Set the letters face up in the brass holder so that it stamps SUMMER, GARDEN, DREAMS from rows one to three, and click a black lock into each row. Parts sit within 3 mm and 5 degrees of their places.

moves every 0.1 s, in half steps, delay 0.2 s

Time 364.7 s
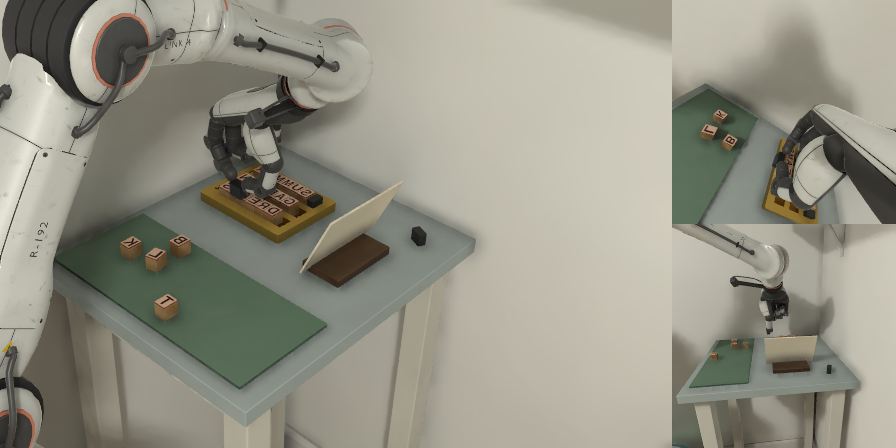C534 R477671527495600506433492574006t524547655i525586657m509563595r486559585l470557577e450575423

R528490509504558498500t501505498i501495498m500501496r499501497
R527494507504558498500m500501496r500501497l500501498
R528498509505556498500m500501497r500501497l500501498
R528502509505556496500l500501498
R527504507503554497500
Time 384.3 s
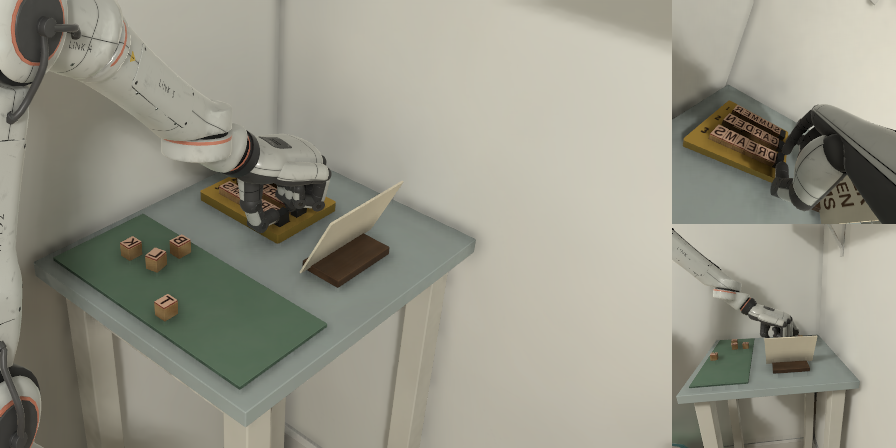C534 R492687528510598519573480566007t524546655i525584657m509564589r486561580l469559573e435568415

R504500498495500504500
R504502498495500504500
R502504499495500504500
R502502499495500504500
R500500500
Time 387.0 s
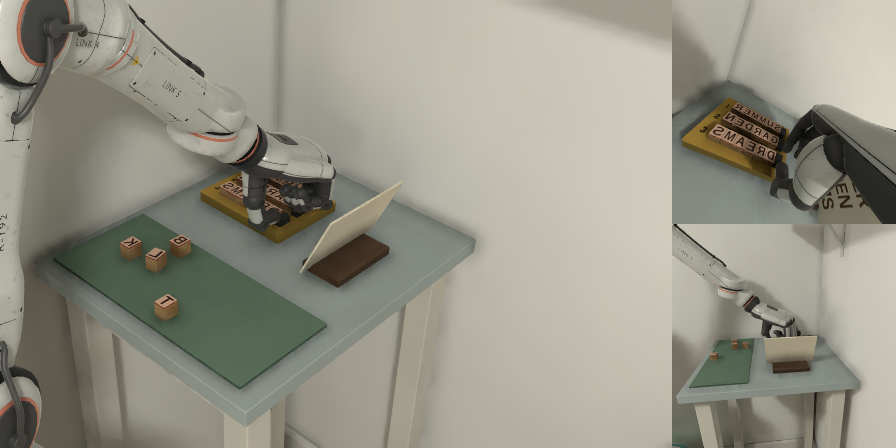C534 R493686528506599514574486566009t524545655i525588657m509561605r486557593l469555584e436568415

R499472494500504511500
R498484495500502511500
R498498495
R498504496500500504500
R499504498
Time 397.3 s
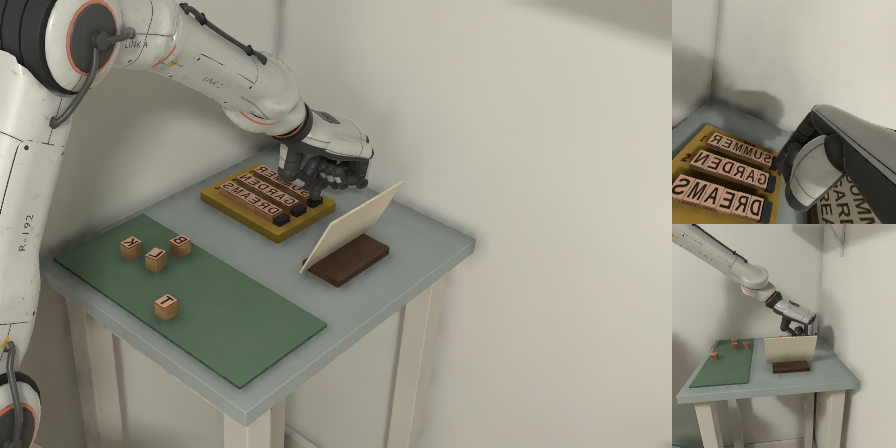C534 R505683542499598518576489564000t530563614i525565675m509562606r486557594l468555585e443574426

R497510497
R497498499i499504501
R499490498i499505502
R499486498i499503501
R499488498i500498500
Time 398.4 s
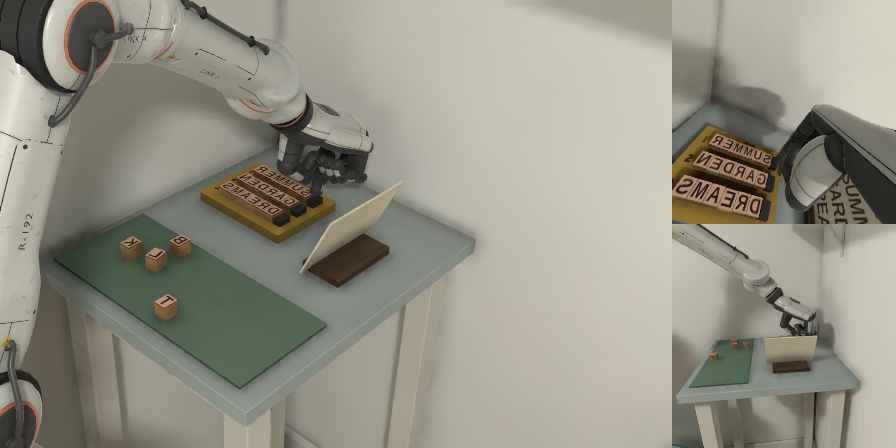C534 R504681541498599515576492564000t530563614i524569677m509562606r486557594l468555585e443573425

R499468487
R496456477
R496446467
R494438457
R494434448
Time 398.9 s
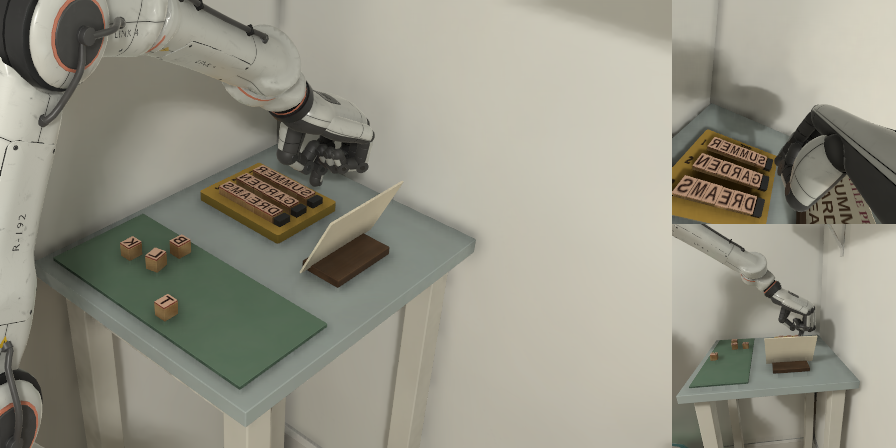C534 R504674539498599515576492564000t530563614i525567676m509562606r486557594l468555585e441571421

R494434443
R493434440
R491440441
R492450444
R495466454
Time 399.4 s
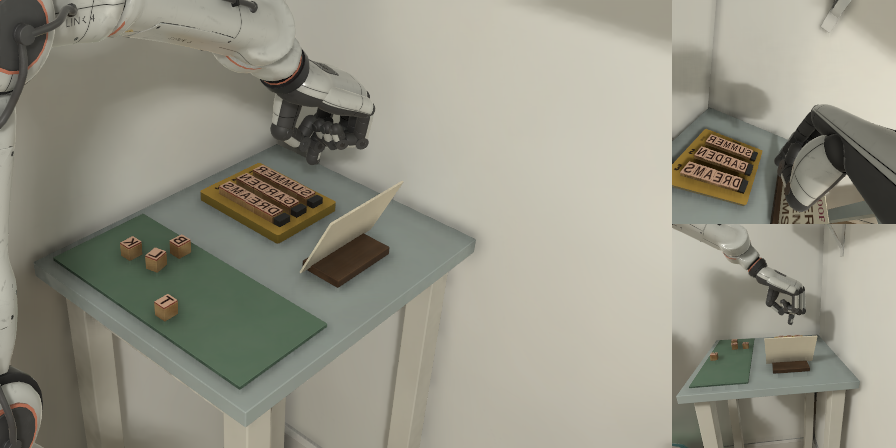C534 R502657525498599515576491564000t530563614i525567676m509562606r486557594l468555585e434565405

R496482462
R497494475
R498504486
R500506496
hold
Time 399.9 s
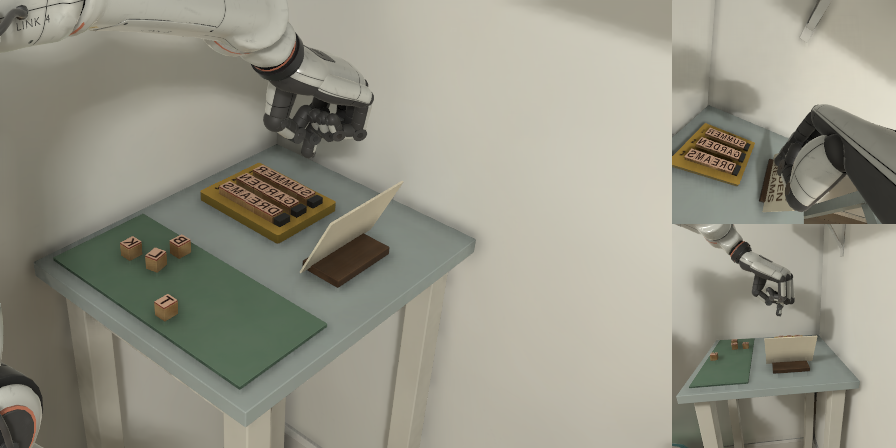C534 R500649514498599515576491564000t530563614i525567676m509562606r486557594l468555585e428563394

hold
hold
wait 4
Rt500500503i499506502m500500501
Rt498497525i498518505m499501514r500499507l500499501
Rt495474554i498551506m498518547r499503536l501496520
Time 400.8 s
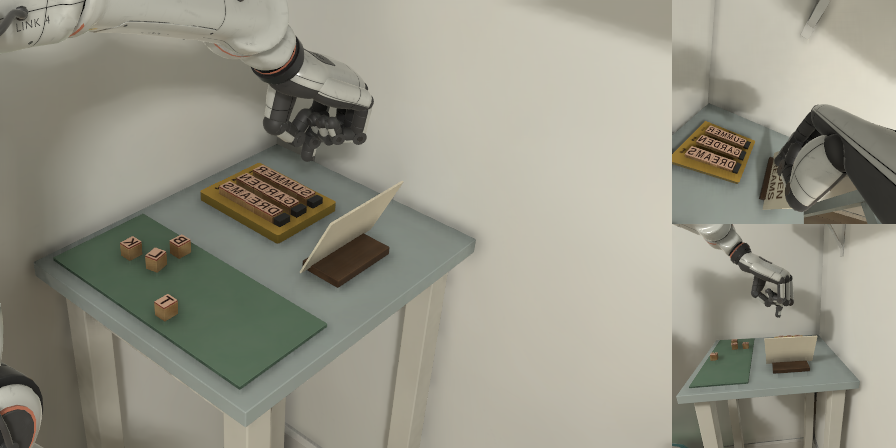C534 R501649514498599515576492564000t530563614i525567676m509562606r486557594l468555585e428563394

Rt493442557i503561502m497561566r497540571l499514554
Rt494428534i504554497m498580553r497579569l492560566
Rt496447509i503534495m499568523r498579539l491591539
Rt499477499i504520496r500554507l494575505
Rt500493498i504514496m500511499r500522498l498537490
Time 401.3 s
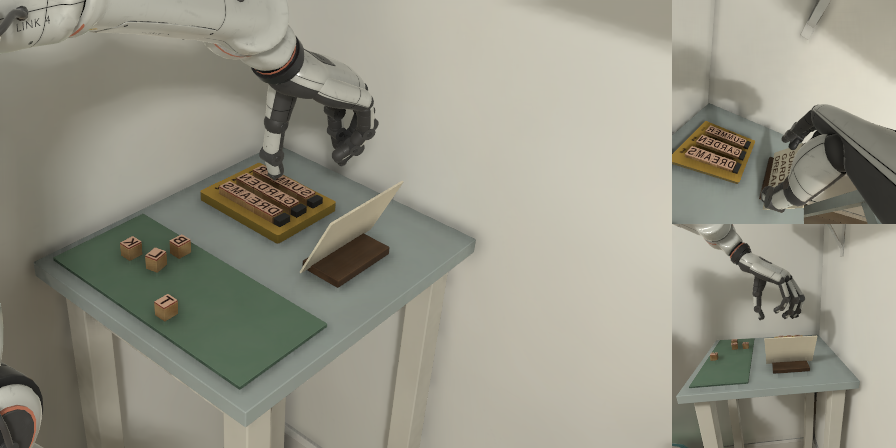C534 R500650514498599515576492564109t523499678i526630681m505629678r483612673l465589652e428563394

Rt500497499r500511498l500511494
hold
hold
Rr500501500
hold
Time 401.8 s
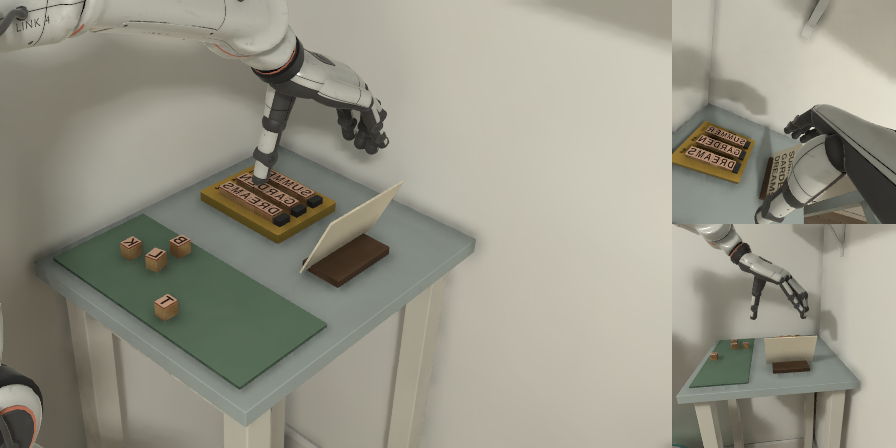C534 R501649514498599515576492564137t521484675i530648677m505649678r482649673l461644647e428563394

hold
hold
hold
hold
hold
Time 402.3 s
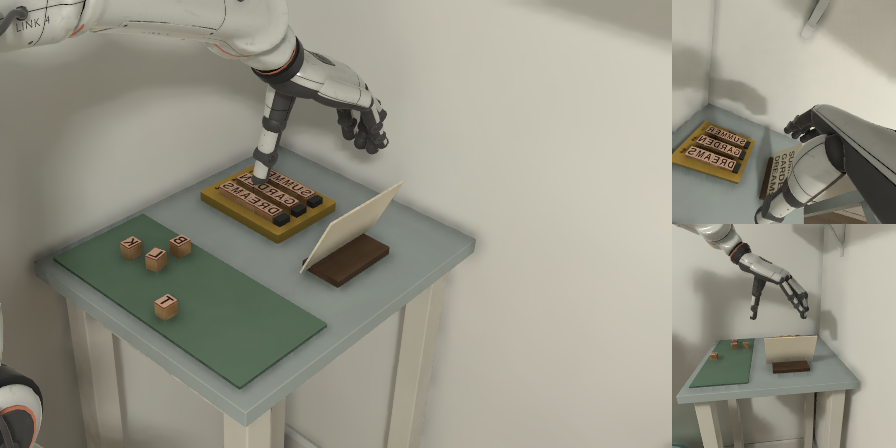C534 R501649514498599515576492564137t521484675i530648677m505649678r482650673l461644648e428563394

hold
hold
hold
hold
hold
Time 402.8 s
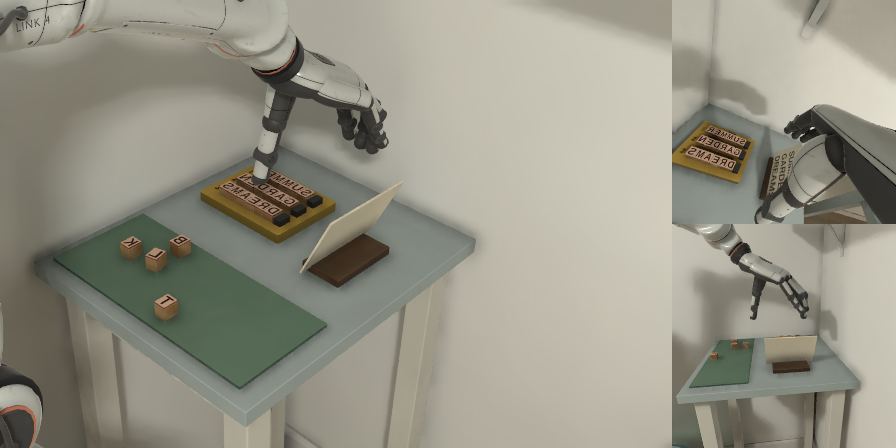C534 R501649514498599515576492564137t521484675i530648677m505649678r482650673l461644648e428563394

done
